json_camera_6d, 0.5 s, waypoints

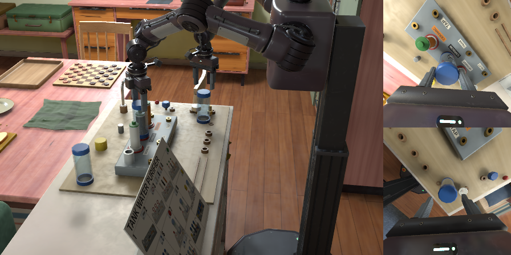R 51 -176 1846, 1 88 48, -78 -30 55, 71. L -190 -83 1669, 0 87 48, 55 40 -73, 57. Base. Camera 922, 0 -87 -49
{"right": {"position": [0.051, -0.176, 1.846], "rotation": [-0.629, 0.378, -0.679, -0.777, -0.298, 0.554], "gripper": 0.071}, "left": {"position": [-0.190, -0.083, 1.669], "rotation": [0.835, -0.270, 0.480, 0.551, 0.402, -0.731], "gripper": 0.057}, "base": [0.000, 0.000, 0.000]}

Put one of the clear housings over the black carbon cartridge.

{"right": {"position": [0.051, -0.176, 1.846], "rotation": [-0.628, 0.377, -0.680, -0.778, -0.298, 0.553], "gripper": 0.071}, "left": {"position": [-0.190, -0.083, 1.669], "rotation": [0.835, -0.270, 0.480, 0.551, 0.401, -0.732], "gripper": 0.072}, "base": [0.000, 0.000, 0.000]}
